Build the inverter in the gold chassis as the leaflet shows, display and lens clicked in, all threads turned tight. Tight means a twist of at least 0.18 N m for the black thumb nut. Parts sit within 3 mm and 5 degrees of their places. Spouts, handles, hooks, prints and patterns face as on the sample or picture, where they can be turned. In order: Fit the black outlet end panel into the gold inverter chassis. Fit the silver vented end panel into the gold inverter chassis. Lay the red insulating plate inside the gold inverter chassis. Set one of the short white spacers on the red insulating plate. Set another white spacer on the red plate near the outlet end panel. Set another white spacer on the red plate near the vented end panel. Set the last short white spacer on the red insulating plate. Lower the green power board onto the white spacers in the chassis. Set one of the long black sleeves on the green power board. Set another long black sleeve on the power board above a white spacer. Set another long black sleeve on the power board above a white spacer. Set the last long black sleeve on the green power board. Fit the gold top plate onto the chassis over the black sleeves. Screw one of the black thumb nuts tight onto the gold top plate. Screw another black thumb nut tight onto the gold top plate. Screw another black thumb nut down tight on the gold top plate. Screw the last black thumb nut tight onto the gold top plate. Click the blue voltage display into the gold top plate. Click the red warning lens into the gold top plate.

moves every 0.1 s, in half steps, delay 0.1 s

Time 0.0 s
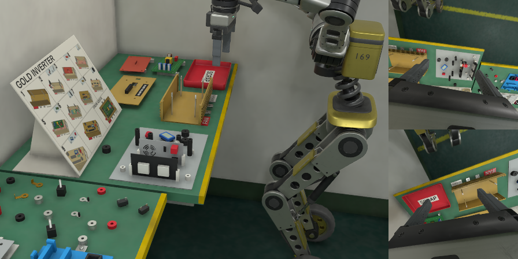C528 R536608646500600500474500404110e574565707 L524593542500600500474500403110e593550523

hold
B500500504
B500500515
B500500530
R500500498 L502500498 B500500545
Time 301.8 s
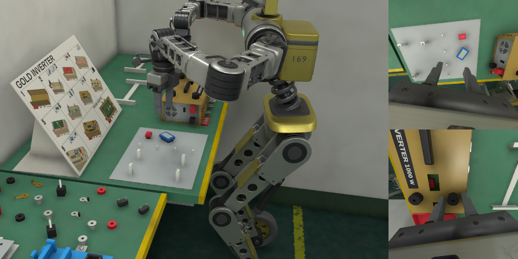C528 R493650647500600500400500492037e508599718 L483639552500600500546500589050e523589492

R500500500500412500500e500492502
R500500500500392500500
R500500500500388500500
R500500500500388500500
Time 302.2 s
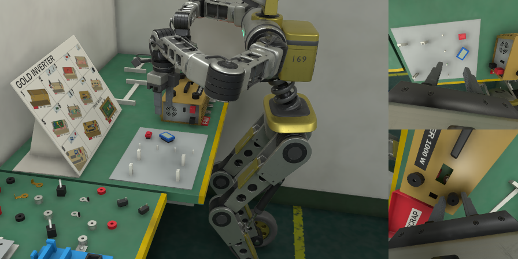C528 R493650648500600500432500427037e508598718 L483639552500600500546500589050e523589492

R500500500500388500500
R500500500500388500500
R500500500500388500500e500494500
R500500500500388500500
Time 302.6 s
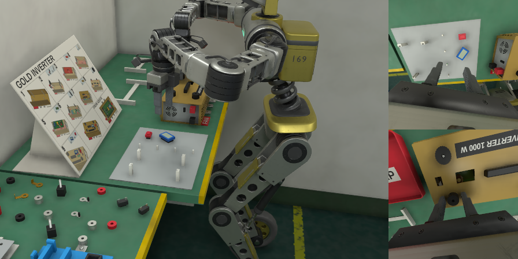C528 R493650648500600500519500402037e508598718 L483639552500600500546500589050e523589492

R500500500500390500500
R500500500500390500500
R500500500500388500500
R500500500500388500500e500496500
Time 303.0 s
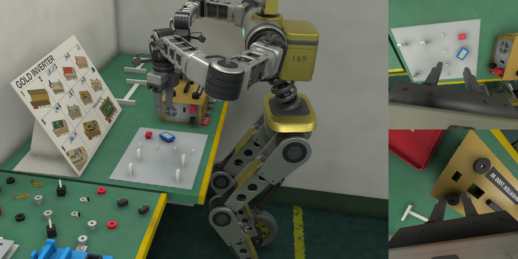C528 R493650647500600500580500440037e508599718 L483639552500600500546500589050e523589492

R500500500500388500500
R500500500500388500500
R500500500500390500500
R500500500500390500500
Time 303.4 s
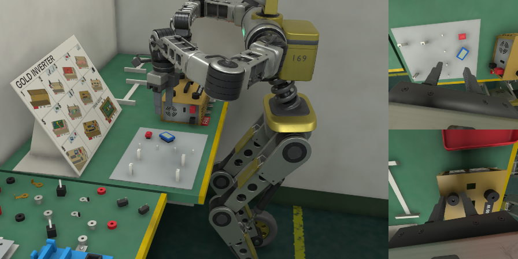C528 R493650647500600500596500528037e508598718 L483639552500600500546500589050e523589492

R500500500500388500500e500492502
R500500500500388500500
R500498500500388500500
R500498500500388500500
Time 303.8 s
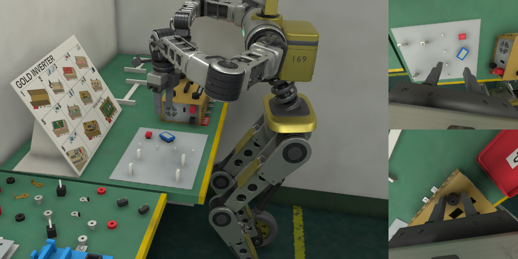C528 R493650647500600500552500585037e508597718 L483639552500600500546500589050e523589492

R500500500500388500500
R500502500500390500500
R500502500500390500500e500496500
R500500500500388500500
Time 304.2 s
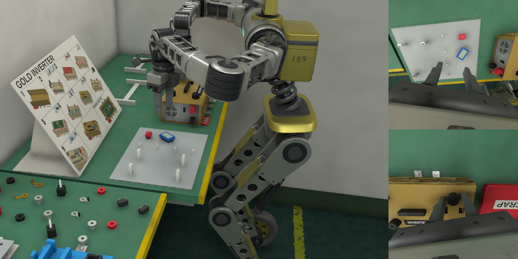C528 R493650648500600500472500596037e508598718 L483639552500600500546500589050e523589492

R500498500498388500500
R500500500498388500500
R500500500500396500500
R500500500500436500500e500494502
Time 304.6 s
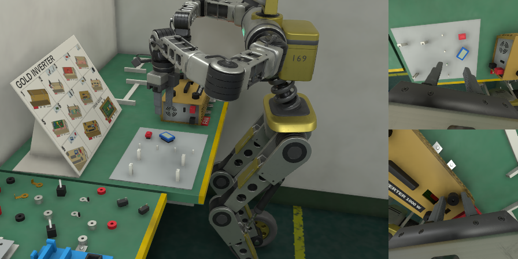C528 R493650648500600500411500545037e508598718 L483639552500600500546500589050e523589492

R500500500500476500500
hold
R500500500500500500462
hold
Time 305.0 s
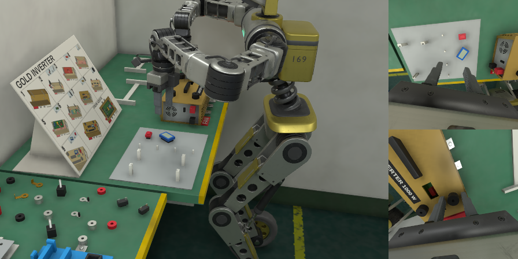C528 R493650647500600500406500535023e508597718 L483639552500600500546500589050e523590492

hold
hold
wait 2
R500500500500548500500
R500500500500594500500
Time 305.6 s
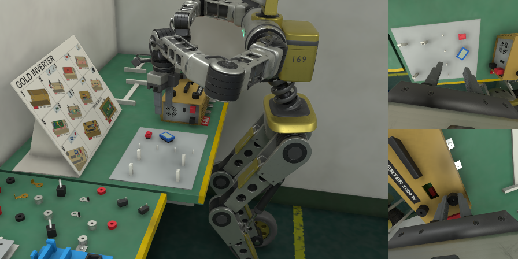C528 R493650647500600500412500548023e508597718 L483639552500600500546500589050e523590492

R500500500500610500500
R500500500500610500500
R500500500500612500500e500498500
R500500500500612500500
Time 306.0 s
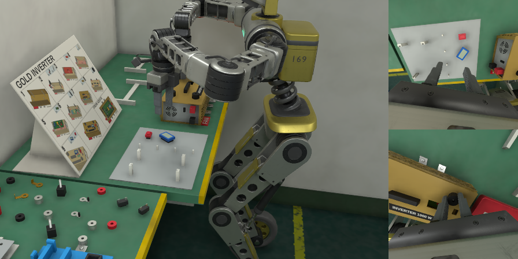C528 R493650648500600500476500597023e508598718 L483639552500600500546500589050e523589492

R500500500500612500500
R500500500500612500500e500496502
R500500500500612498500
R500500500500610498500
